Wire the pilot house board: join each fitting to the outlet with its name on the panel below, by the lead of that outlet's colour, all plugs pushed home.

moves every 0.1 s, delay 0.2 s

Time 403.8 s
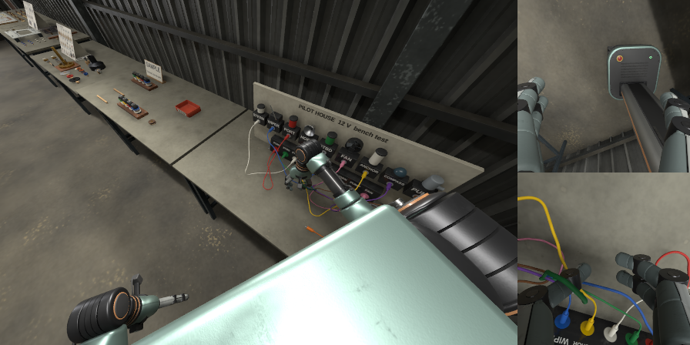C554 R540668354499600500403500522027t500478645i512521646m488522646e580621286 L423667242501600500593499537126t500575645i512426647m488426647e451622169 E474553

Rt500503500i500498500m500498500
Rt500502500i500499500m500498500
Rt500503499i500498499
Rt500501500i500499500m500499500
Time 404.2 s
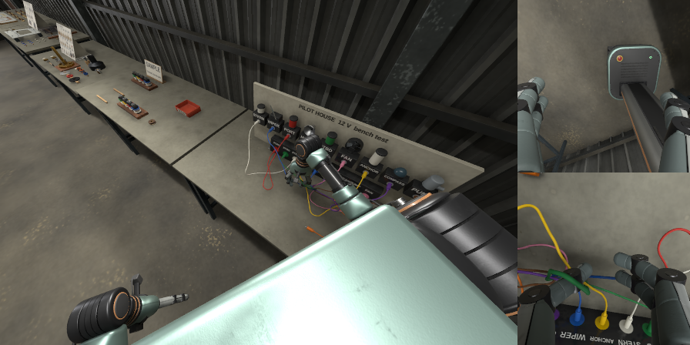C554 R540667357500600499407500536024t500479646i512519646m488521647e579621289 L423667242501600500593499537126t500575645i512426647m488426647e451622169 E474553

R498500496500498500500i500500501
R495500491500494500500
R492500487501489500500
R490501485501485500500
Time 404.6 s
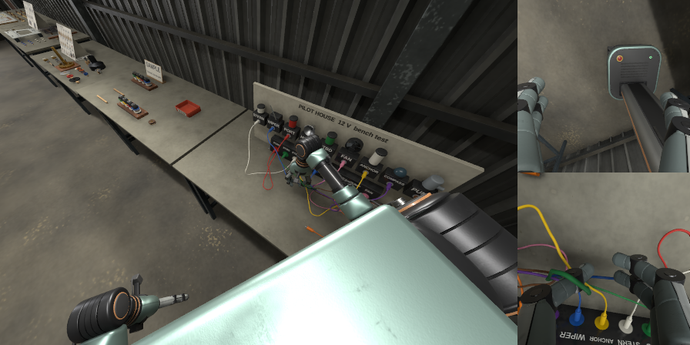C554 R540667356500600499406500535021t500480645i512518646m488519646e579621288 L423667242501600500593499537126t500575645i512426647m488426647e451622169 E474553

R489501484500483500500i500500499
R490502485500482499500
R491503487500482499500t500501500
R492504488500482500500
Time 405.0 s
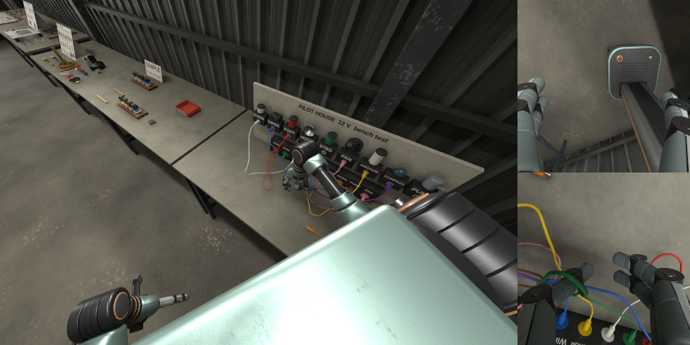C554 R536668351500600500401500516022t500480646i512518647m488519646e577623284 L423667242501600500593499537126t500575645i512426647m488426647e451622169 E474553

R493505488500482500500
R494506488500483500500
R494506488500483500500
R494507488500482500500t500502499
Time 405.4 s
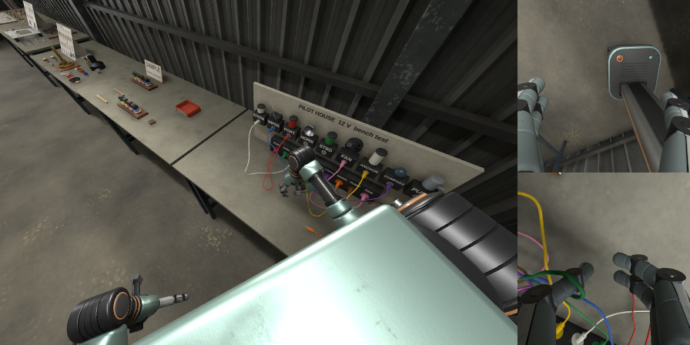C554 R533670346500600500401500489022t500480646i512518646m488519646e573626279 L423667242501600500593499537126t500575645i512426647m488426647e451622169 E474553

R494507489501482500500
R494508489501483500500
R494508488500483499500
R493509487500483499500
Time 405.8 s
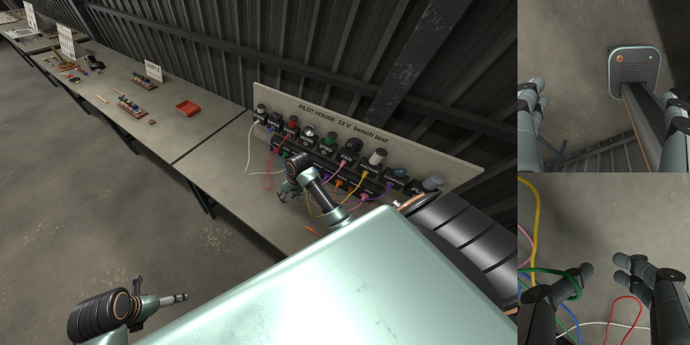C554 R531674341500600500407500463022t500480646i512518646m488519646e571628274 L423667242501600500593499537126t500575645i512426647m488426647e451622169 E474553

R493509487500486500500t500503499
R494508488500489500500
R495504491501493500500t500504499
Rt500505499
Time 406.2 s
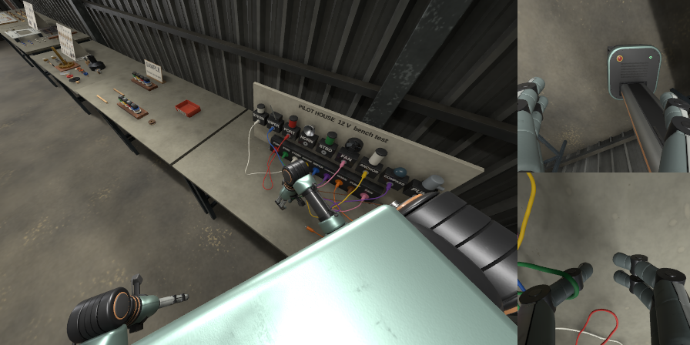C554 R528678337500600500419500442023t500479646i512518646m488519646e568629268 L423667242501600500593499537126t500575645i512426647m488426647e451622169 E474553

R498499497
R498499498500501499500
Rt500506499
R498498499
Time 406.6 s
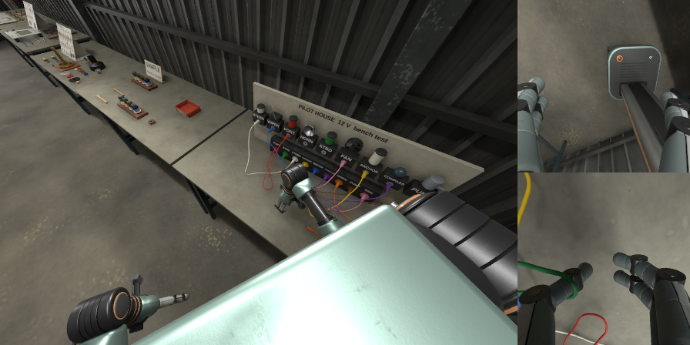C554 R528680335499600500423500436023t500479646i512518646m488519646e567630266 L423667242501600500593499537126t500575645i512426647m488426647e451622169 E474553

hold
R498498498
Rt500505499
hold
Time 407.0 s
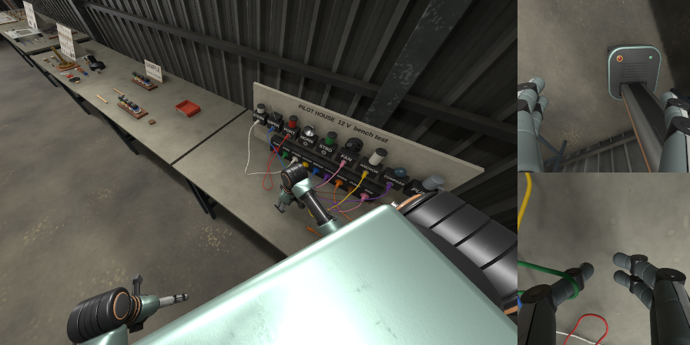C554 R528680335500600500423500437022t500480646i512518646m488519646e566630266 L423667242501600500593499537126t500575645i512426647m488426647e451622169 E474553

Rt500505499
hold
R499500499500500500500t500497499i500507500m500507500
R502506501500498500500t500487500i500516500m500515500
R505512503501497500500t500484499i500515500m500515500
R507515504501497499500t500486499
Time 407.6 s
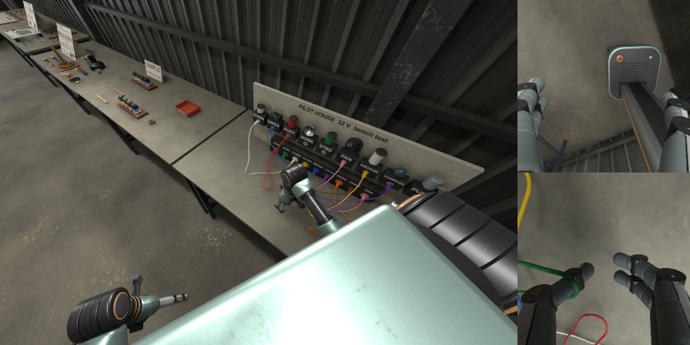C554 R528680335500600500423500436024t500479646i512520646m488520647e567630266 L423667242501600500593499537126t500575645i512426647m488426647e451622169 E474553

R508515504500497499500t500490499
R508514505500496500500t500495500
R508515505500496500500t500501501
R508515505501497500500t500504501
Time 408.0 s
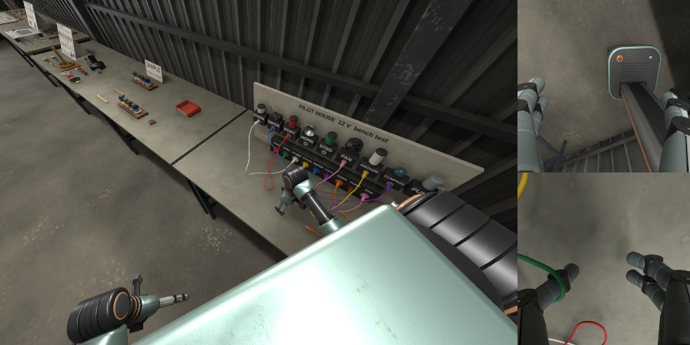C554 R531686337500600500426500433056t500462645i512534646m488534647e569629268 L423667243501600500593499537126t500575645i512426647m488426647e451622170 E474553

R509513506501497500500
R509508507
R508504508
R508502509
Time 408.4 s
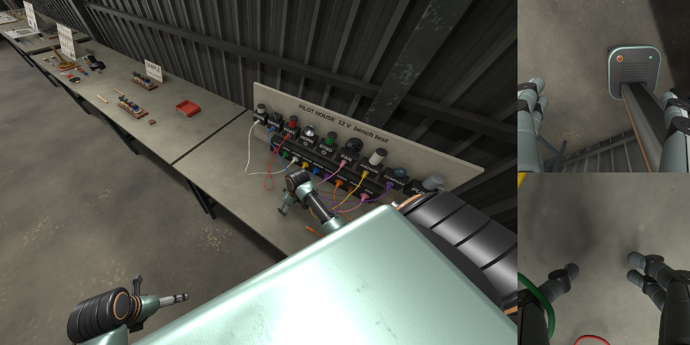C554 R534693340500600500430500429055t500463646i512535646m488535647e570629269 L423667242501600500593499537126t500575645i512426647m488426647e451622169 E474553

R509500510
R509495510
R508490508
R506483506
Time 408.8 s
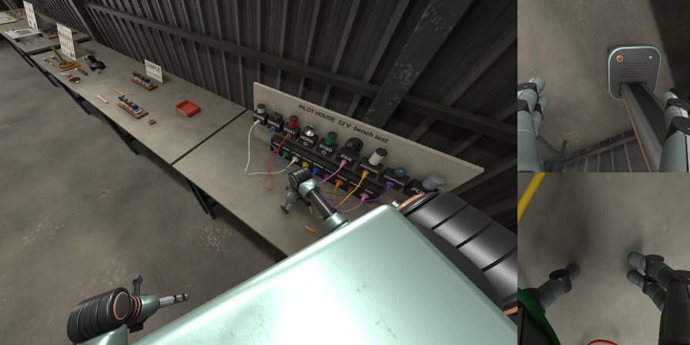C554 R537694344500600500430500428054t500464646i512535646m488535647e572628273 L423667242501600500593499537126t500575645i512426647m488426647e451622169 E474553

R504476505
R502468504500502500500
R501467503500508500500t500507500i500494500m500493500
R500472502500520500500t500512500i500488500m500488500
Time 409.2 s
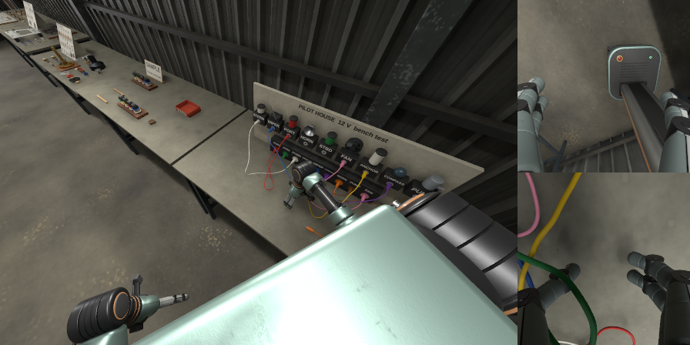C554 R540688347500600501430500428054t500464646i512535646m488535647e576626276 L423667242501600500593499537126t500575645i512426647m488426647e451622169 E474553

R499480501500531500500t500512500i500488500m500488500
R499484501500535500500i500489500m500489500
R500486502500536500500t500504499i500498500m500497500
R500487502500536500500t500502500i500499500m500498500
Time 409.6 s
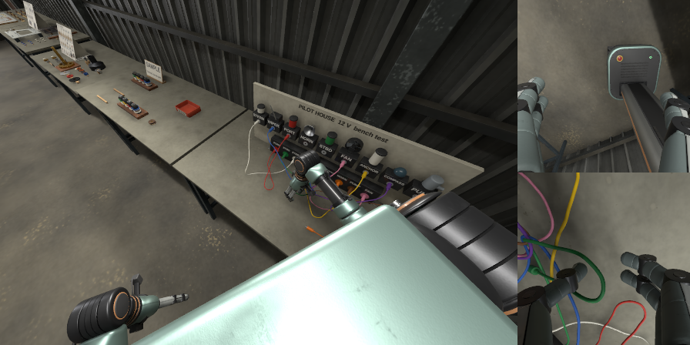C554 R540676348500600501414500450034t500474646i512525646m488525647e580623280 L423667242501600500593499537126t500575645i512426647m488426647e451622169 E474553

R499487503500535501500t500502500i500499500m500499500
R499488505500533501500t500503499i500497499m500497499
R499489507500530500500t500501500i500500501m500499500
R499491507499524500500t500503499i500498499m500498499
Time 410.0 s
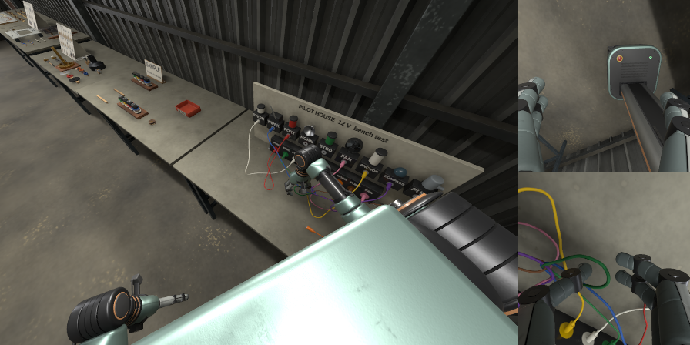C554 R540671350500600501400500500026t500478645i512521646m488521647e581622282 L423667242501600500593499537126t500575645i512426647m488426647e451622169 E474553

R499493505500516500500t500500501i500499500m500499500
R500496502t500501500
R500497500500502500500t500502500i500498500m500498500
Rt500501500i500501500m500501500
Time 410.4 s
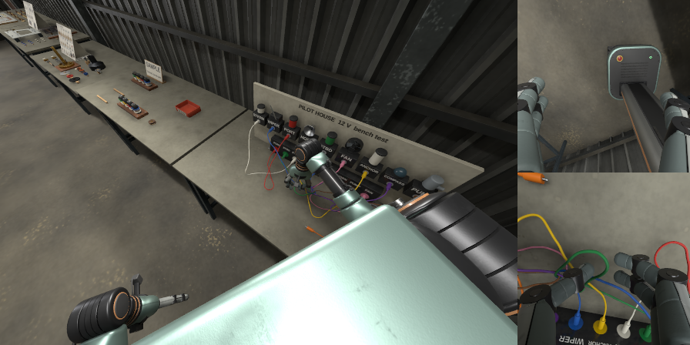C554 R539667353500600500406500535022t500481645i512520646m488519646e580621285 L423667242501600500593499537126t500575645i512426647m488426647e451622169 E474553

R500499499t500499500i500499500m500500501
R501500500500501500500
R504501503498504501500t500499500
R507502505496508502500
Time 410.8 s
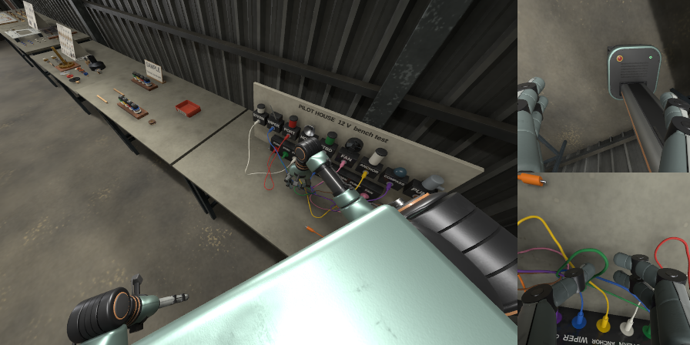C554 R539667353500600500407500536021t500481645i512519646m488519646e580621286 L423667242501600500593499537126t500575645i512426647m488426647e451622169 E474553

R509502506495512503500
R509502507494514504500
R509502507494514504500
R508502506494515504500
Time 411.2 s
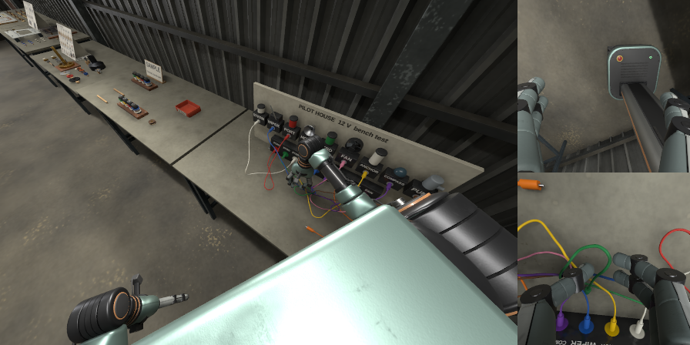C554 R542668355497600495412500547021t500480645i512518646m488518647e582619289 L423667242501600500593499537126t500575645i512426647m488426647e451622169 E474553

R508502505494515505500
R508503505494514506500
R508505505495515506500
R507507505495514505500
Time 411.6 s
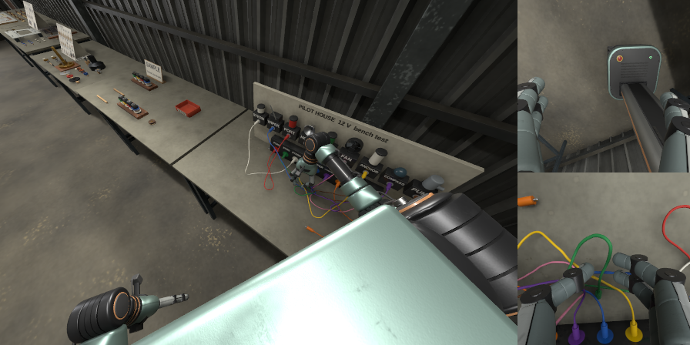C554 R545669358489599487424500565021t500480645i512518646m488518647e585616293 L423667242501600500593499537126t500575645i512426647m488426647e451622169 E474553

R506512504496512504500
R503515503498508504500
R501516501499504502500
R500512500
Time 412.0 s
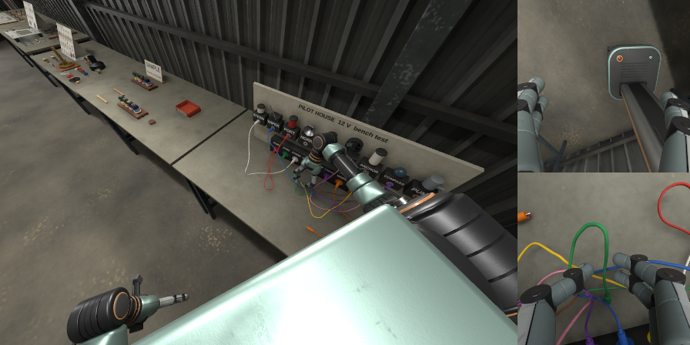C554 R548673361479596483438500579021t500480645i512518646m488518647e587613296 L423667242501600500593499537126t500575645i512426647m488426647e451622169 E474553

R499508499
R500504498
R500501498
hold
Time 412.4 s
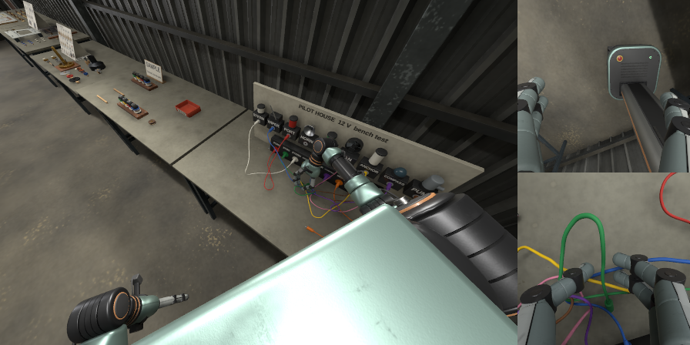C554 R548678361476595482441500581021t500480645i512518646m488518647e585614296 L423667242501600500593499537126t500575645i512426647m488426647e451622169 E474553

Rt500502500i500499500m500496499
Rt500504500i500496500m500494499
Rm500494500
Rt500504500i500496500m500495500
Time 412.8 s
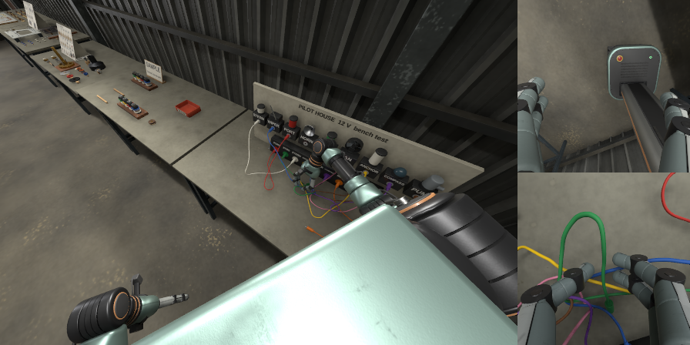C554 R548679361476596483441500581019t500481645i512518646m488517647e585615296 L423667242501600500593499537126t500575645i512426647m488426647e451622169 E474553

Rt500504500i500496500m500495500
Rt500504501i500496501m500495500
Rt500504500i500496500m500495500
Rt500505500i500495500m500495500
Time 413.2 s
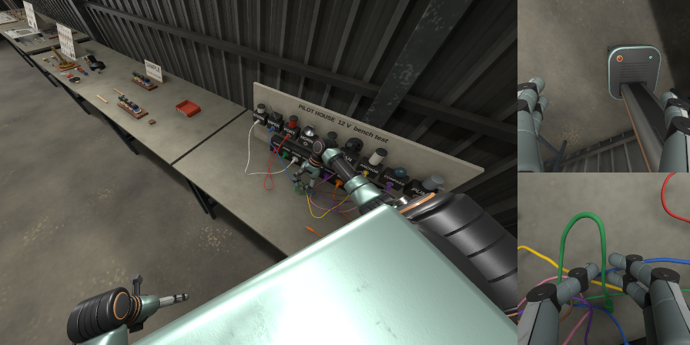C554 R548679361476596483441500581008t500486645i512513646m488510647e585615296 L423667242501600500593499537126t500575645i512426647m488426647e451622169 E474553

Rt500506500i500495500m500495500
Ri500495500m500494500
Rt500507499i500494500m500493499
Rt500502499i500494500
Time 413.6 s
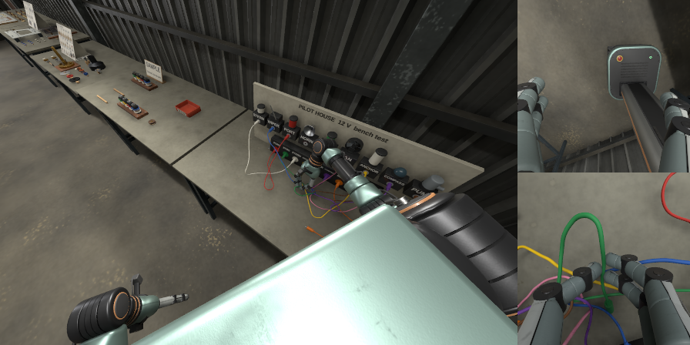C554 R548679361476596483441500581001t500490647i512509647m488507648e585615296 L423667242501600500593499537126t500575645i512426647m488426647e451622169 E474553

Ri500493499m500496498
Rt500508497i500496498m500493497
Rt500511496i500496497m500492497
hold
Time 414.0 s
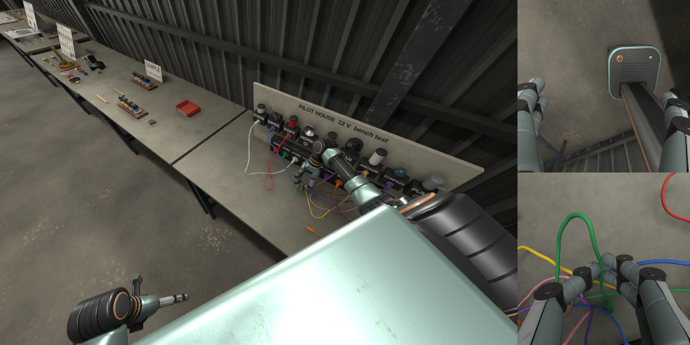C554 R548679361476596483441500581000t500489647i512505648m488505648e585615296 L423667242501600500593499537126t500575645i512426647m488426647e451622169 E474553

hold
hold
R496494495
R492489491
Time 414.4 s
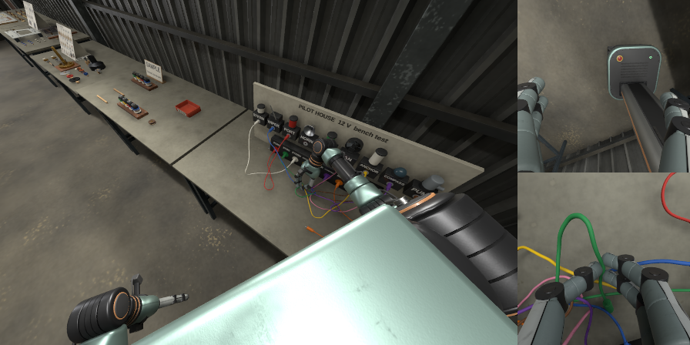C554 R548679361476596483441500581000t500490647i512506647m488506648e585615296 L423667242501600500593499537126t500575645i512426647m488426647e451622169 E474553

R489484488500501500500
R488482486500500500500
R488483485500496500500
R489486487501491499500
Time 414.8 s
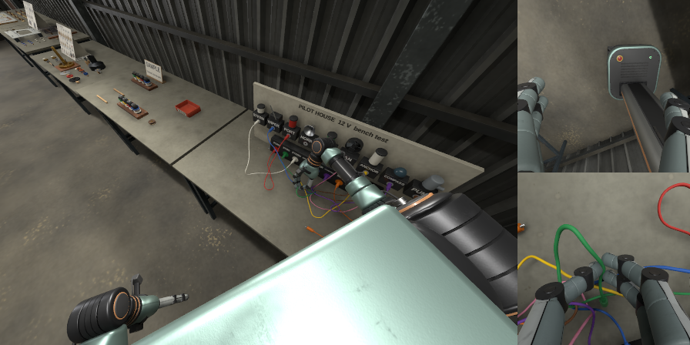C554 R545674358476596483441500581000t500490647i512506647m488506648e586615294 L423667242501600500593499537126t500575645i512426647m488426647e451622169 E474553

R491489489502487498500
R493492491502485498500
R494493492502484498500
R495493493502483498500
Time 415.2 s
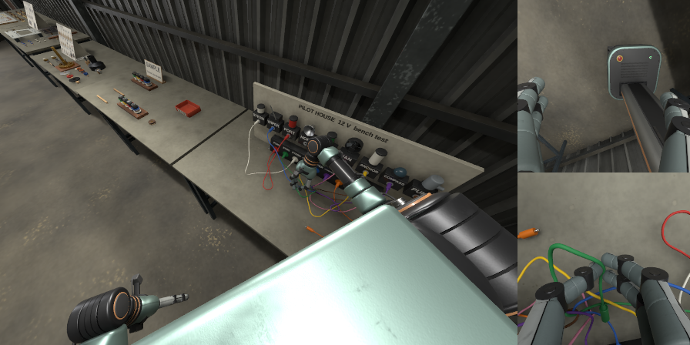C554 R541669353481596482430500572000t500490647i512505647m488506648e586616292 L423667242501600500593499537126t500575645i512426647m488426647e451622169 E474553

R496494492503483498500
R496495492503483498500
R496495493503483498500
R496495493503483498500
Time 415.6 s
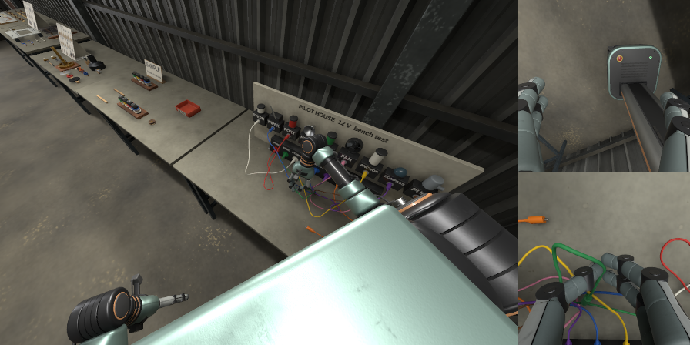C554 R539667350488598482415499552000t500491647i512505647m488505648e583618291 L423667242501600500593499537126t500575645i512426647m488426647e451622169 E474553

R496496493503484499500
R496497492503483499500
R497497492503483499500
R497497492504484499500
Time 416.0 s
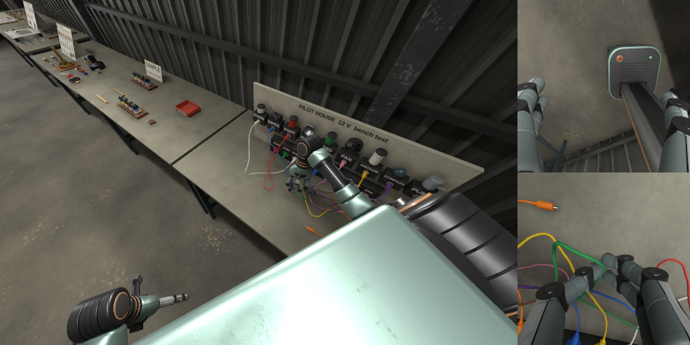C554 R537666347494599484404499529000t500491647i512505647m488505648e580620289 L423667242501600500593499537126t500575645i512426647m488426647e451622169 E474553

R497497492504484500500
R497497492504484500500
R497498492504484500500
R496498491504483500500
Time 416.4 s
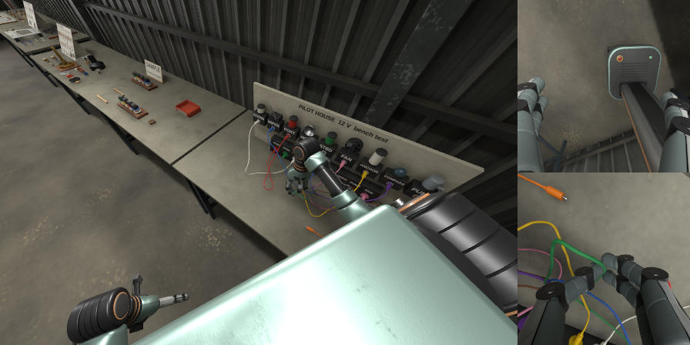C554 R536665345499599488400499505000t500491647i512505647m488505648e578622286 L423667242501600500593499537126t500575645i512426647m488426647e451622169 E474553

R497498491503483500500
R498499491502483500500
R497500491503483500500
R497501490503483501500
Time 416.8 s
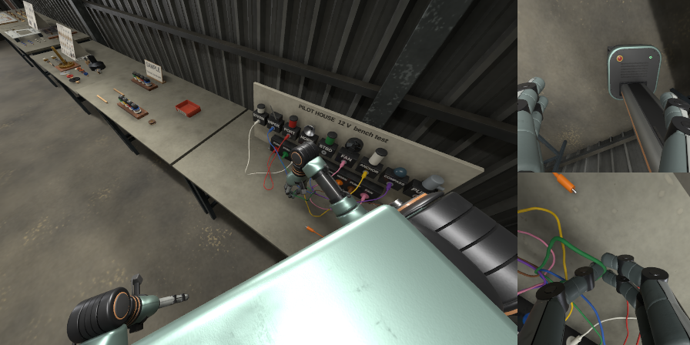C554 R535664342501600494402500480000t500491647i512505647m488505648e577624281 L423667242501600500593499537126t500575645i512426647m488426647e451622169 E474553

R497501489503484501500
R498501489503486501500
R498500491502489501500
R498500492501491501500
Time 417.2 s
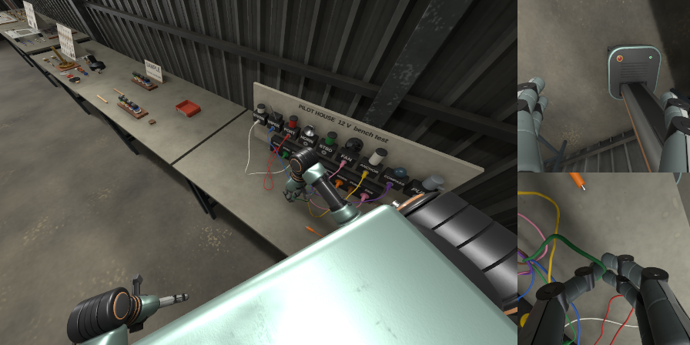C554 R534665338501600498410500457000t500491647i512505647m488505648e577625276 L423667242501600500593499537126t500575645i512426647m488426647e451622169 E474553

hold
hold
hold
hold
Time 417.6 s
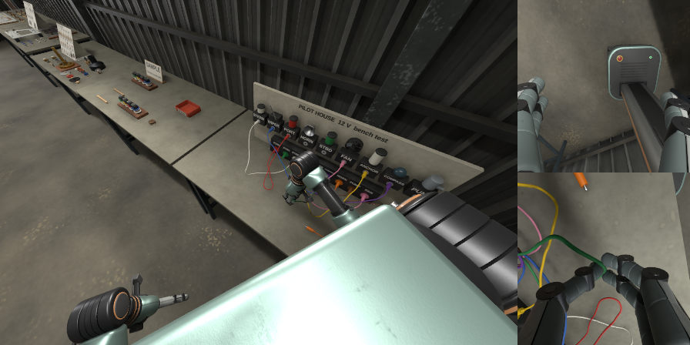C554 R533666335500600500415500447000t500491647i512505647m488505648e578626273 L423667242501600500593499537126t500575645i512426647m488426647e451622169 E474553

hold
R501500499
hold
hold
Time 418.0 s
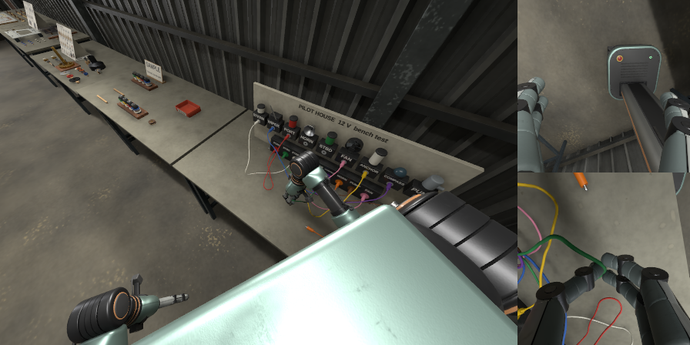C554 R533666336500600500415500448000t500491647i512505647m488505648e578626273 L423667242501600500593499537126t500575645i512426647m488426647e451622169 E474553

R500499499501500500500
hold
hold
hold
